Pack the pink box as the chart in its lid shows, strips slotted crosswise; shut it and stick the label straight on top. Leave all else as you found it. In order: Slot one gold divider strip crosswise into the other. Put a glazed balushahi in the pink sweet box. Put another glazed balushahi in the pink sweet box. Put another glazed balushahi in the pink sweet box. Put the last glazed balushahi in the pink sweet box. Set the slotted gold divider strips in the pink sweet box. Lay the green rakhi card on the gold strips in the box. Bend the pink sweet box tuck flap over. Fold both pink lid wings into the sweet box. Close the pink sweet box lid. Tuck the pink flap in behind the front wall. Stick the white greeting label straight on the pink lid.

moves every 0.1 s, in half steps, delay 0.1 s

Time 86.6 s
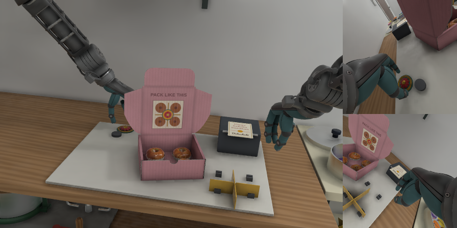C522 R569590442492599510483489598016t515531624i524562625m506562625r490540566e592485348 L468611511500600500401500486037t515489624i515418625m506456574r490460566e401491478

L502500501
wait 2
Lt500502501i500496501
Lt500509501i500488501
Lt500517500i500481499
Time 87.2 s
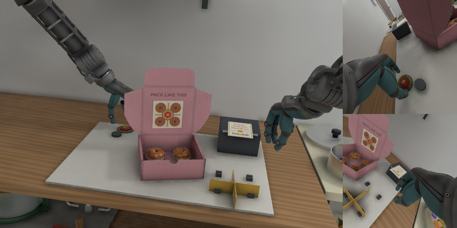C522 R569590442492599510483489598016t515531624i524562625m506562625r490540566e592485348 L468611511500600500401500486039t515490625i515416626m506456574r490460566e401492478

Lt500520499i500482498
Lt500515498i500488498
hold
hold
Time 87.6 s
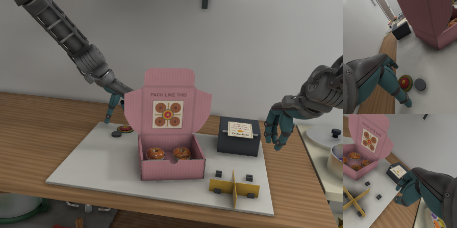C522 R569590442492599510483489598016t515531624i524562625m506562625r490540566e592485348 L468611511500600500401500486071t515512623i515395624m506456574r490460566e401492478

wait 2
R497500501502500501500
R489498504503500503500
R478496510506500507500
R469492515511500509500
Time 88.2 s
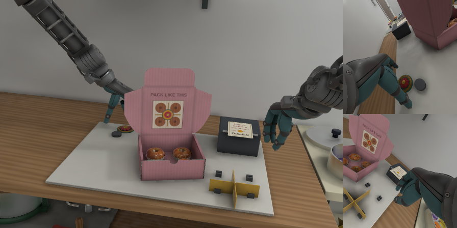C522 R567590443491599511483487598016t515531624i524562625m506562625r490540566e592485348 L468611511500600500401500486071t515512623i515395624m506456574r490460566e401492478

R462490520515500511500
R457486522517502512500
R457486522518506515500
R458488520516508514500e509514509
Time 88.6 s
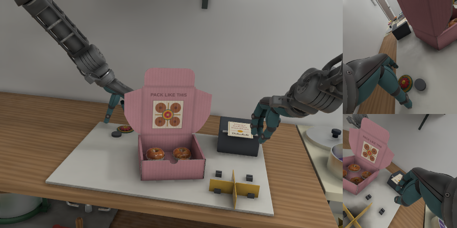C522 R559587447483596522486476596016t515531624i524562625m506562625r490540566e593487350 L468611511500600500401500486071t515512623i515395624m506456574r490460566e401492478

R463490518515512511500e516518514
R467496514512516508500e518518515
R474504504507518503500e516518514
R483514494502518501500e516518514
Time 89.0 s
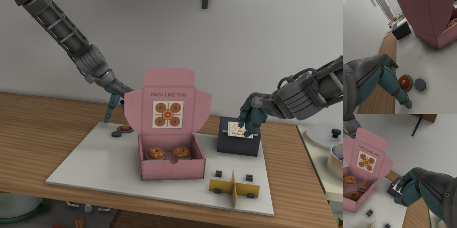C522 R552586451479592532497466594016t515531624i524562625m506562625r490540566e595491352 L468611511500600500401500486071t515512623i515395624m506456574r490460566e401492478

R489522486496520498500e515518516
R492530474489520495500e515516516
R496536465482518492500e514514513
R498542455476514489500e512514512
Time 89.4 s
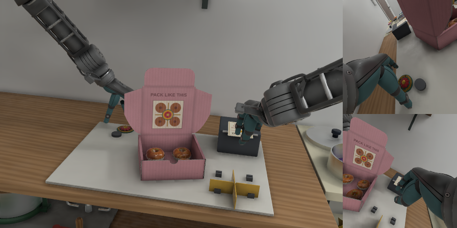C522 R550591447486594531509471595016t515531624i524562625m506562625r490540566e598494355 L468611511500600500401500486071t515512623i515395624m506456574r490460566e401492478

R499542449475510488500e510512511
R499540445472506489500e510510511
R499536445474504490500e509508509
R498530451476502491500e507508508
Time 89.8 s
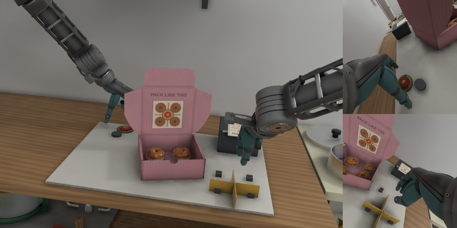C522 R550599435495599513514488598016t515531624i524562625m506562625r490540566e601497357 L468611511500600500401500486071t515512623i515395624m506456574r490460566e401492478

R499524460480502491500e506506507
R501516470485500493500e505504504
R499510482
R501504494497500501500
